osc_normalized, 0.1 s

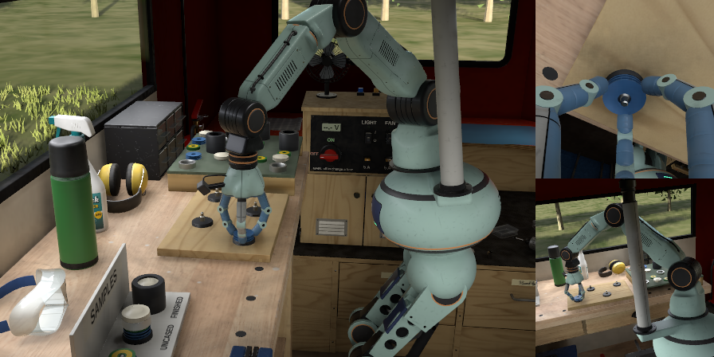R 370 432 44, 1 0 -100, 6 -100 0, 38, tips 0 -27 146, 23 14 146, -23 14 146. Base. Camera 184 1693 609, 10 -94 -33, -99 -11 0

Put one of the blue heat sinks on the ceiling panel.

[0.000, 0.000, 0.000, 0.000, 0.000, 0.000, 0.37, 0.000, -0.017, 0.000, 0.015, 0.007, 0.000, -0.015, 0.007, 0.000, 0.000, 0.000, 0.000]
